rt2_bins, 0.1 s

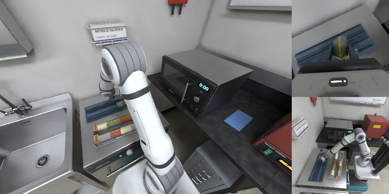R 659 40 133, 59 -23 -78, -37 -93 0, 47. Base. Camera -2 111 673, 65 -35 -67, -47 -88 0

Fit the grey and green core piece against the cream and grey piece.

0 119 123 128 129 128 149 169 128 128 128
